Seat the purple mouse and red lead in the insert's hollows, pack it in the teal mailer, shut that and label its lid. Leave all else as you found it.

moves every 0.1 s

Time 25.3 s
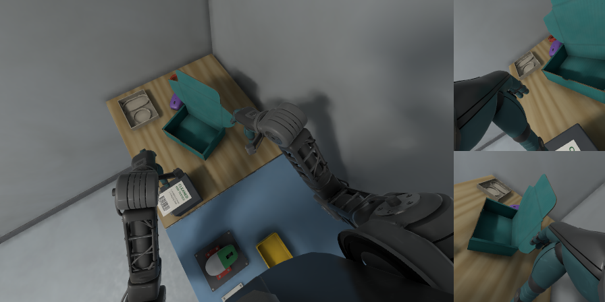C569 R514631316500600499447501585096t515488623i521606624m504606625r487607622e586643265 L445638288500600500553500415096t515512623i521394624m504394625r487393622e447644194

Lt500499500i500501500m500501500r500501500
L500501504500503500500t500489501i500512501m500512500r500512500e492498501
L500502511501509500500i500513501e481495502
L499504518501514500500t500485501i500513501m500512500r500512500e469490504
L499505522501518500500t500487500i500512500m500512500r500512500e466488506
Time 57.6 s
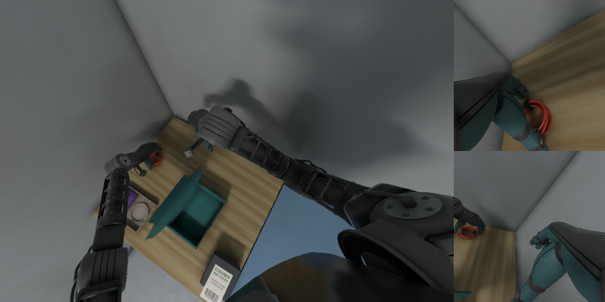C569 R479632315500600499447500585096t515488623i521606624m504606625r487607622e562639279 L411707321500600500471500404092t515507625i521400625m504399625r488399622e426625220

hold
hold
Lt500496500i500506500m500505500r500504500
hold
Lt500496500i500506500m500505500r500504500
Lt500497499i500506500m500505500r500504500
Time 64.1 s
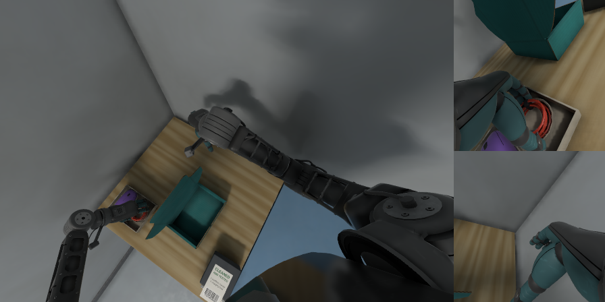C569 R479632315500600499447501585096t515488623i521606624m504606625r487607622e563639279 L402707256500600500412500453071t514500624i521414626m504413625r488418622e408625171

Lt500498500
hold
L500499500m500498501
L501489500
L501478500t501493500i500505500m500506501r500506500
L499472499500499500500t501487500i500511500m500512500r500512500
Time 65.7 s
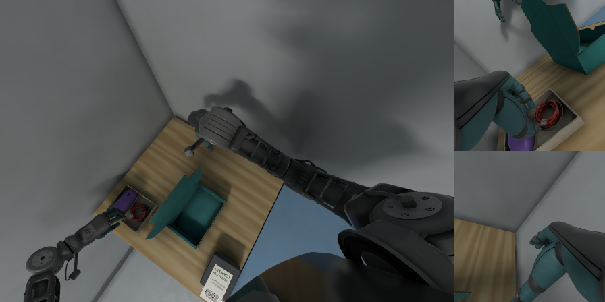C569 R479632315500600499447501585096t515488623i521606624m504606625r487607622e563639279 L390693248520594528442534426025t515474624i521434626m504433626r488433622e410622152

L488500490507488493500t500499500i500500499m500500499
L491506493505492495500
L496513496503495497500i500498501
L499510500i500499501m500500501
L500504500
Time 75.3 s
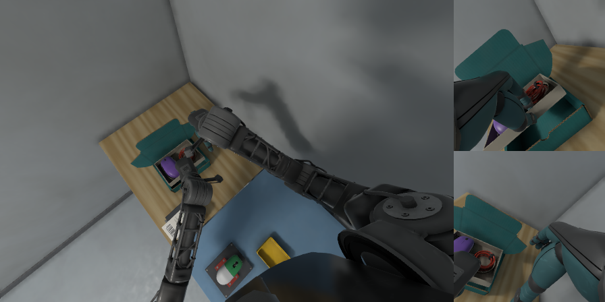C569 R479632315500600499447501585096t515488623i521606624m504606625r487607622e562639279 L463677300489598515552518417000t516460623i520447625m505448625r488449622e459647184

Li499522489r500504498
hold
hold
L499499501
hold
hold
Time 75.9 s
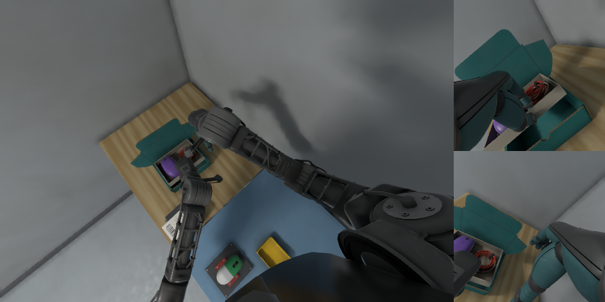C569 R479632315500600499447501585096t515488623i521606624m504606625r487607622e562639279 L462676300489598515552518417000t516460623i520447625m505448625r487449622e459647184

hold
L495503505496501497500e488498510
L491508509493502495500e477495519
L489516510493502495500e470494519
L494525506495501496500e471493514
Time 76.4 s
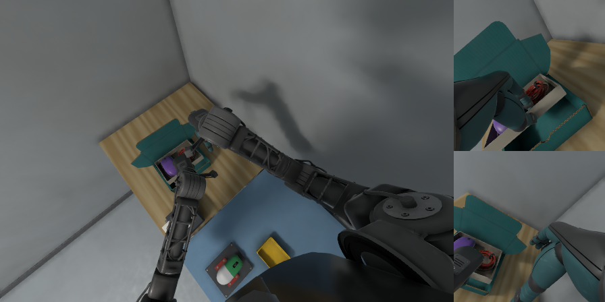C569 R479632315500600499447500585096t515488623i521606624m504606625r487607622e563639279 L460680303495600508551509414000t516460623i520447625m505448625r487449622e451646189

L496529502497501497500e476494510
L497527502498500498500e488496506
L497522502
L499516502499500499500
L499512502497500498500
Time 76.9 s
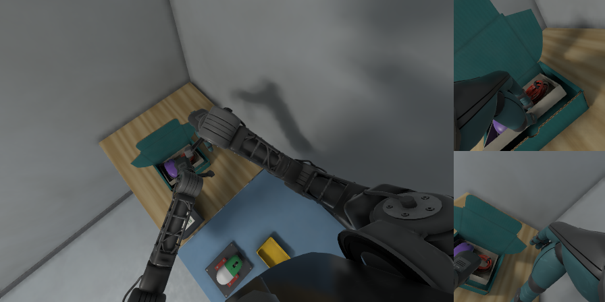C569 R479632315500600499447501585096t515488623i521606624m504606625r487607622e562639279 L459693304498600503551504414000t516460623i520447625m505448625r487449622e445644192

L499510502495500496500
L499508502492500493500
L499508501489500491500i499522488m500507497
L499509501488500490500
L500511500488500490500
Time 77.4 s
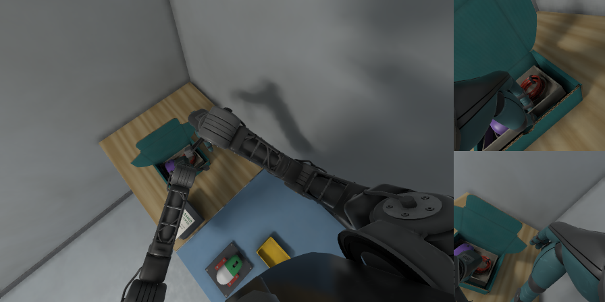C569 R479632315500600499447500585096t515488623i521606624m504606625r487607622e562639279 L459698304511599488550484415000t515460624i520448625m504449624r488451621e446643199

L500512499489500491500
L501513499491500492500
L501513499494500495500m500504497r500501500
L501512499496500498500
L501511499498500499500
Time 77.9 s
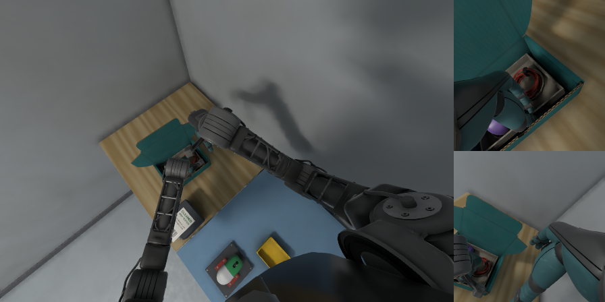C569 R479632315500600499447500585096t515488623i521606624m504606625r487607622e563639279 L459704303522594474547466418000t515462624i520449624m504450623r488452621e447641205

L500510499
L500507499t500470485i499519490m501503499
hold
hold
L500502499499501499500
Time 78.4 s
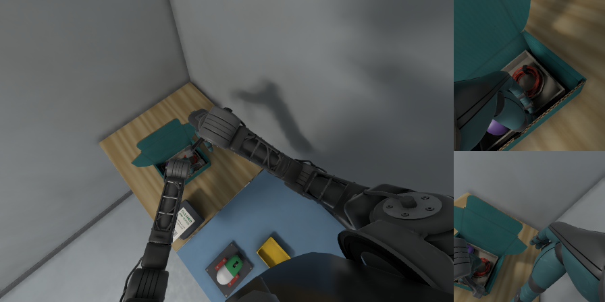C569 R479632315500600499447500585096t515488623i521606624m504606625r487607622e563639279 L459706303523594474548466419000t515462624i521449624m504450624r488452621e447641205

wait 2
Lt498473487i499517491m500502499
Lt498482493i499511495m500501500r500499500
L499501500t499494498i500504499r500499500
L498501501t500501500i501499500m500499500
L498500502t500503500i501497500m500497500r500497500
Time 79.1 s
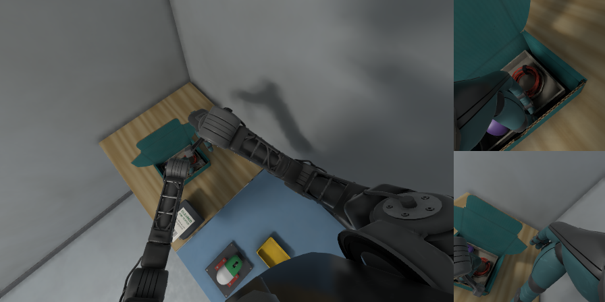C569 R479632315500600499447501585096t515488623i521606624m504606625r487607622e562639279 L459706303523594474547466419000t516463625i521448625m504450624r488452621e447641205

L498499502t500505500i500495500m500494500r500496500
L499498501t499505499i500493500m500490500r499487502
Lt499505500i500494501m500489501r500491501
Lt499505500i500493501m500489501r500493501
Lt499507501i500494501m500491502r500495500
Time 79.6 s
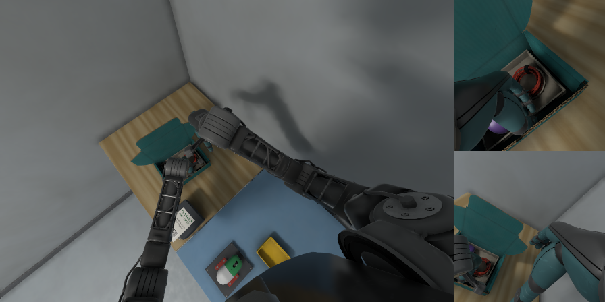C569 R479632315500600499447501585096t515488623i521606624m504606625r487607622e562639279 L459706304523594473547465419007t516464623i521441625m504441624r488441621e447640206

Lt499508501i500495501m501492502
Li501495501m501493502r499496500
Lt499510501m501494502r499496501
R499500500t500503501i500497501m500496500r500497500 Lt499510502i501495501r499496501
R490500504501498500500t500512501i500488501m500488500r500488500 L499496501t500505502i500497501m500496501r499501501
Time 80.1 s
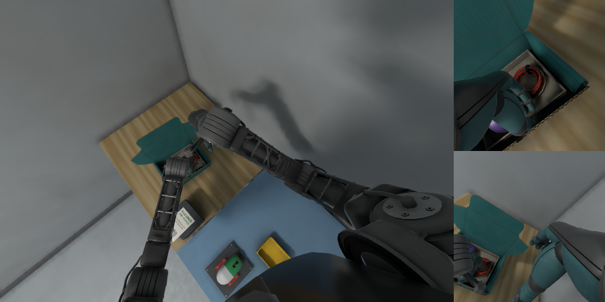C569 R479632315500600499447500585096t515489623i521604625m504604625r488605622e562639279 L459706304523594474547466419010t515464623i521440625m504437625r488440621e447640206

R478500508501495501500m500488500r500488500e493490518 L499490501t500500501i499500500m500499500r499502501
R465500513501492501500t500513500i500488500m500488500r500489500e487485525 L497483503i500501500m500501500r500499500
R458499517502491501500t500511500i500490500m500488500r500488500e484480529 L497480505t501497499i500502499m500503499
R453499517502490502500t500512500i500488500m500488500r500488500e480479525 L496475505t500502500i500501500m500503500e488495505
R453499517503490502500t500514500i500489500m500488500r500488500e481476527 L496472503t500507500i500496500m500498500r500495500e482493505
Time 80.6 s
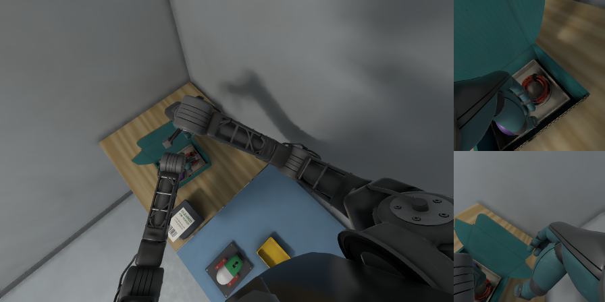C569 R459633322499600502435497576059t515509624i521584626m504584625r488584622e555631291 L457695306523594473547465419010t515465624i521440625m504438625r488439621e444639207

R454500516502490502500t500512500i500489500m500488500r500488500e480476524 L496469501501500500500t500519501i500483501m500485501r500484500e479494501
R457500516502490502500t500510500i500488500m500488500r500488500e482474523 L495468496503500499500t500524500i500478500m500483500r500478500e480496494
R463500513502491502500t500509500i500489500m500490500r500489500e485475520 L489475486508499498500t500519500i500482500m500485500e481502475
R471499511502493502500t500503500i500494500m500495500r500495500e489477517 L483486475513498497500m500490500e482507453
R482500506t500503500i500497500m500497500r500497500e493486511 L480494467516498496500
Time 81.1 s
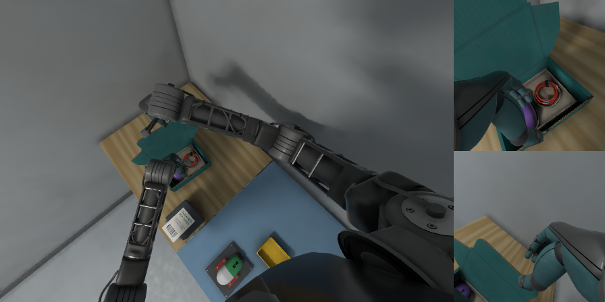C569 R440633329496600505424493565032t515522624i521569626m504570625r488570622e546618302 L452684299526596487547476415056t515489624i521417625m504418626r488416621e434639198

Rt500500499i500498500m500499500 L479496466517498496500m500497500
Rt501508498i500494498m500497499 L480496468517498496500
Rt500502500i500499500m500499500 L481496470516498497500
Rt500508499i500496499m500498499 L483496474514499497500
Rt499498501i500503501m500501500 L486497480511499498500
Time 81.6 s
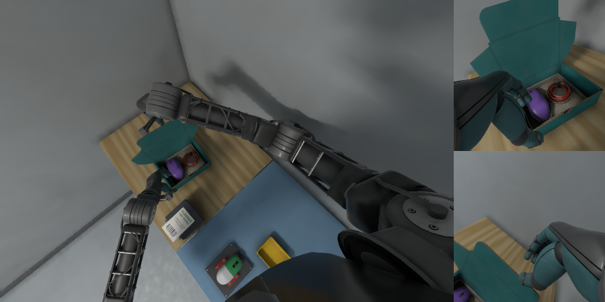C569 R439632329495600505424493565022t515528623i521565625m504567625r488569622e545616303 L442681285532594515549497413058t515490624i521417625m504417626r488416621e428638168

L492499488507499498500
hold
hold
hold
R502509501500502500500 L501509503500502500500
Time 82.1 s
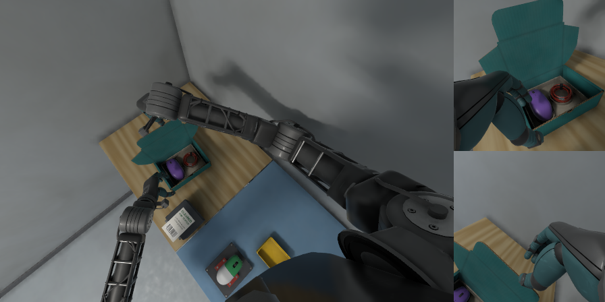C569 R439633329495600505424493565027t515525624i521568626m504568625r488569622e545617303 L441681284533593519549500413058t515490624i521417625m504417626r488416621e427637162

R504517502500504500500 L502517505500504500500
R503522502500504500500 L502519505500504500500
R500521502t500505500i500495500m500496500r500495500 L500516503
R499521501 L499515501
R499519500i500495500m500496500r500495500 L500513500
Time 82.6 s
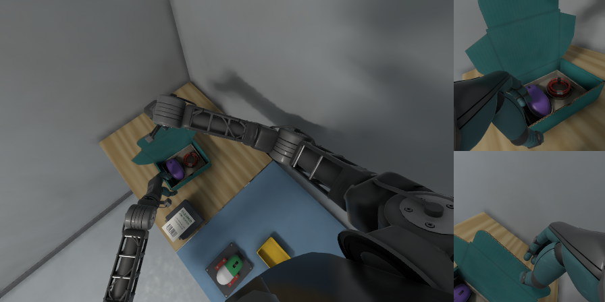C569 R440643330495600506427493568020t515529624i521564626m504565625r488565622e547620301 L441690285534593517546500411058t515490624i521417625m504417626r488416621e427638164

R500511501m500501500 L501509499
R500504500t501508498i500495499m500498500 L501506499499500500500
Rt501503499i500498499m500499500 Lr499498501
Rt501509497i500494498m500497499r500495500
Rt500500501i500497500m500496500 Lr498497502
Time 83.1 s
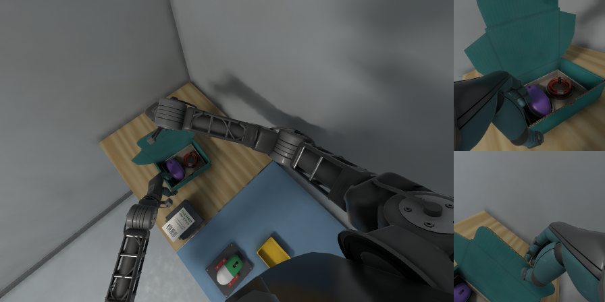C569 R440645330495600506427493568009t516536622i521558624m504563624r488561622e548621300 L441690286532593518546502411058t515490624i521417625m504417626r489418620e428638164

Ri500498501r500494500
Rt499498502i500499501m500497501r500494500 Lr498496502
Rt499502501i500497501m500496501r500494500 Lr498495502
Rt500504500i500495500m500496500r500494500 Lr497495502
Rt500505500i500495500m500495500
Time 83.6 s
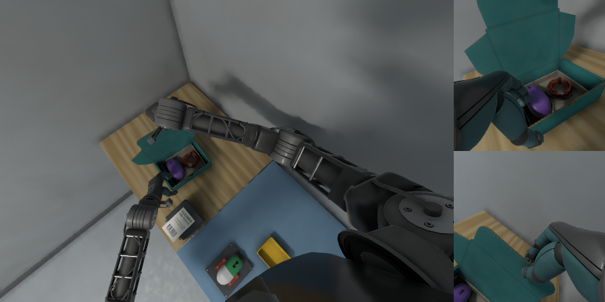C569 R440645330495600506427493568003t515537624i521554626m504557625r487552622e548621300 L441690286532593518546502411058t515490624i521417625m504417626r488418622e428638164

Rt500505500i500495500m500494500 Lr497494501
Rt500499500i500499500m500495500
Rt500505498i500495498m500499499r500497500 Lr498493501
Rt501514495i499491496m500499498 Lr498493501
Rt502522491i499487494m500497497 Lr498492501
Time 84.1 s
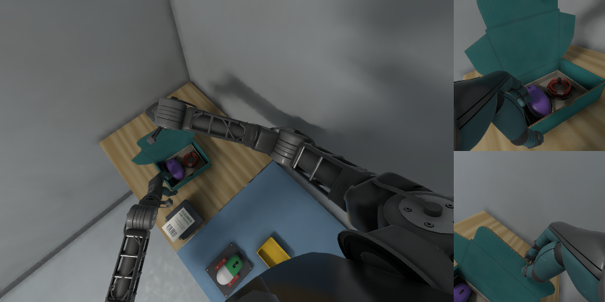C569 R440645330495600506427493568000t515539624i521553626m504552624r487549622e548621300 L441690286532593518546502411058t515490624i521417625m504417626r487418622e428638164

Rt503523490i498486494
Rt502522491i499485494m500496498r501495498 Lr498492501
L501506498r498491501
hold
Rr501497498
hold
Lr498491501
R500500499501500500500
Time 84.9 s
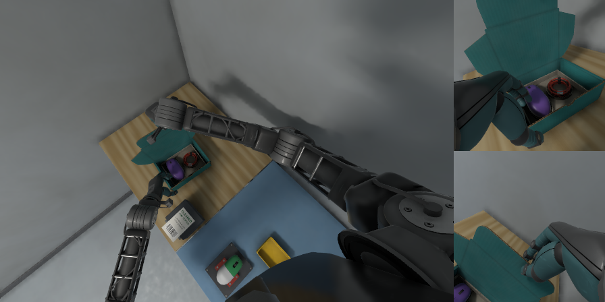C569 R440645330495600506427493568000t516539624i524553626m504551623r488548622e548621300 L441690286532593518546502411058t515490624i521417625m504417626r487417622e428638164

R502501497504500503500 Lr498490500
R504502495509500506500i496485493m501498499
R506504493513500509500
R506505492515500511500 L500505498r498493501
R506506492516500512500 L500505498r498495501
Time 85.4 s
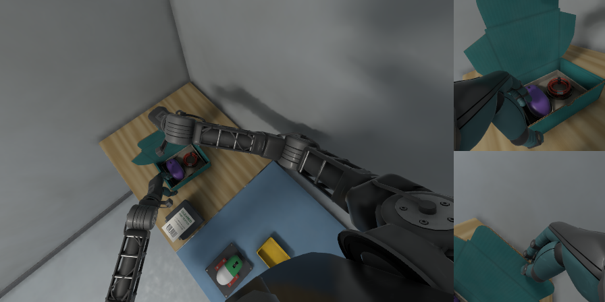C569 R441645329484596522430473566000t517539624i525553626m505551624r488549622e556626297 L441690286532593518546502411058t515490624i521417625m504417626r487413621e428638164

R505508493516500512500
R504511494516500512500i495484493e522513487 Lr498496501
R503514495516500511500
R503517495517500511500t500520491i494483492m500496498r501494497 Lr498497501
R503520495516500511500
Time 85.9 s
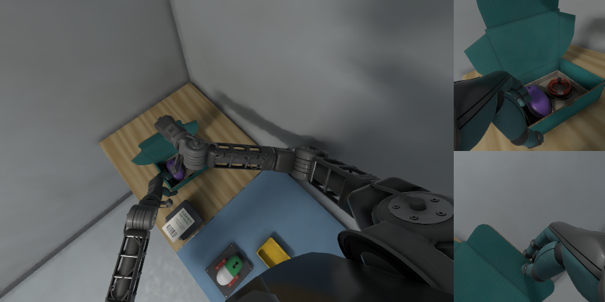C569 R442646327464580548440440553000t517541624i527554626m505553624r488550622e566633290 L441690286532593518546502411058t515490624i521417625m504417626r487414621e428638164

R503523496516499511500t501521491i493485494r500496498
R501525496516499511500 Lr499497501
R501525498516500511500e503509483
R501524500516500511500t501518492i497482492r501495498e498505490 Lr499498501
R501523501516500510500e493502496
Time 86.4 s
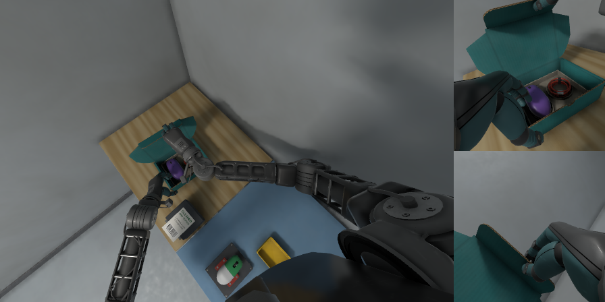C569 R442653327449553568455417532000t516542623i522555627m504553624r487550622e569638281 L441690286532593518546502411058t515490624i521417625m504417626r488414622e428638164

R500523501515500510500 Lr498499501
R500520500513500509500t500520492i495485494
R499516501510500507500
R500511500505500504500t499522491i495486495r500499500 Lr499499501
R500504501501500500500t500516494i497488496m500497499 Lr499500501
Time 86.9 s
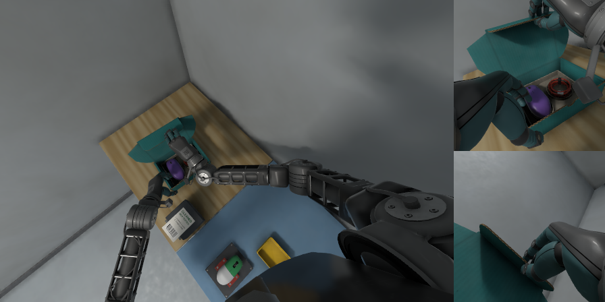C569 R442660327443531576469406514000t517541624i523555627m505552624r487548622e563638281 L441690286532593518546502411058t515490624i521417625m504417626r487415622e428638164

R502496499495500496500t500505498i500495498m500499499r500499499
R503488497491500493500t501498500i501501500m500500499r500500499
R505484495489500492500t501496500i502504500m500503500r500503500
R504484495489500492500t501495500i502506500m500505500r500504500 Lr499501501
R503486496490500492500t499482500i500517499m500514501r501521500
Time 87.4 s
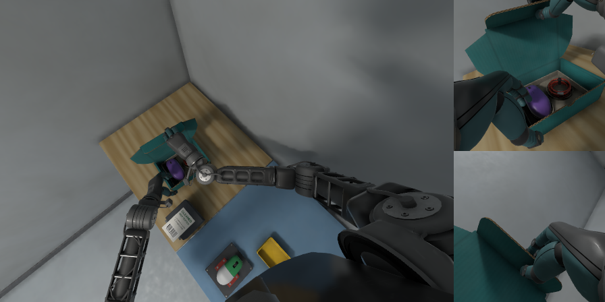C569 R443654326447547571459413527005t517537624i524559627m504555624r487551622e569639279 L441690286532593518546502411058t515490624i521417625m504417626r488415622e428638164

R502487497491500493500t498482500i499516499m500518501r499524501
R502493498494500496500t498486500r500518500
R501498499i498505499m500509501r501509499 Lr498501500
Rr501503499
Ri498500500 Lr498502500
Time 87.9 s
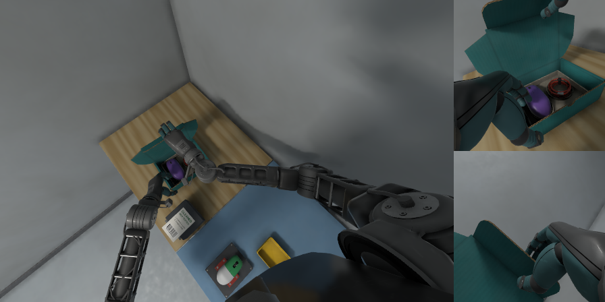C569 R444651325450556566453418534040t515519624i522575625m504574625r487574621e571640278 L441690286532593518545502411058t515490624i521417625m504417626r487415622e428638164

R502499498 L502503497
R507493491 L501493497
R512486483t500494500i500505500m500506500r500506500 L498480498499499498500t500498500i500501500m500501500r500503500
R512483483496502499500t500492500i500508500m500508500r500508500 L488471502501495497500t500499500
R508484490492505498500 L477471505503490495500
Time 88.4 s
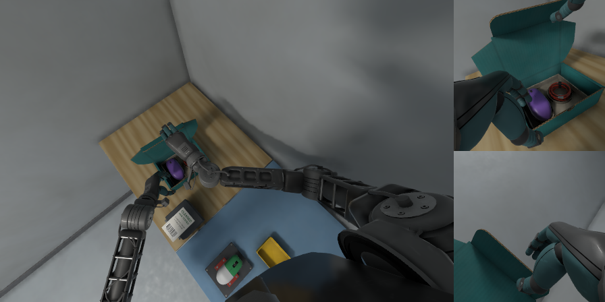C569 R448647320451557566453419536048t515515624i521578626m504579626r487579621e574640276 L440683286534592519548501412056t515489624i521418625m504417626r487417622e426637164

R502486498488508498500 L469475506503486494500r501500500
R499489503485510498500 L467478506504483494500
R498490506483511498500 L469480506503482495500e505502501
R499491507483511498500e476500498 L473481506502481496500
R501493508483510499500e480496508 L476482506502481497500
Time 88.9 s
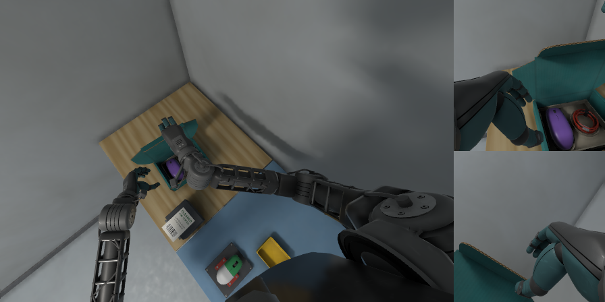C569 R449642321464575555459434563056t515511624i521582626m504582625r487583621e566642273 L424672289535587534571499430056t515489624i521418625m504417626r487417622e428638164

R505495510483510501500e485494512 L479484505501481497500
R509498511483511502500e491493515 L481485504501481498500
R511501511483511504500e495495511 L480485504501481498500
R515503513484511505500e499499503 L480487505501481498500
R518505514484511506500e502502495 L479487509502481497500
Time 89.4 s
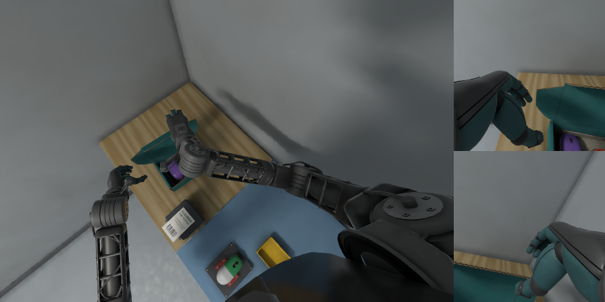C569 R454641326468588536476455586056t515511624i521582626m504582625r487583621e561639278 L413663292525585546591496458056t515489624i521418625m504417626r487417622e435642170

R519508515485511507500e505503493 L478488514503483497500
R521510517486510509500 L477487519504484497500
R522511520486510510500 L480490520505487498500
R524513522486510510500 L484492518505490498500
R523515524486509511500 L490495511503494499500
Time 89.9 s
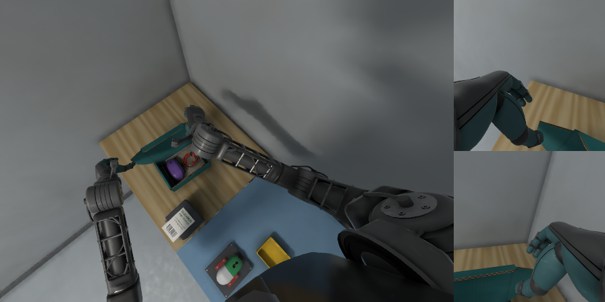C569 R464647334459589519498478598056t515511624i521582626m504582625r487583621e566641274 L402658301516580558598493482056t515489624i521418625m504417626r487417622e440644183

R522517527487508512500
R518519532487507512500
R513519534487506512500
R507517533489504511500e502497508
R503514527492503509500e501497509
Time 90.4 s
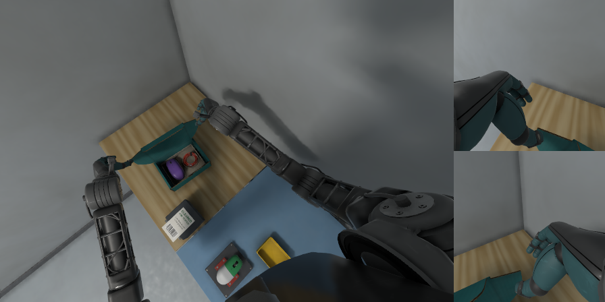C569 R471656350443582504511503599056t515511624i521582626m504582625r487583621e569641274 L401657302515580559599493484056t515489624i521418625m504417626r487417622e440644184

R502508516
R500503505
R499500500500500500500
hold
R500500500
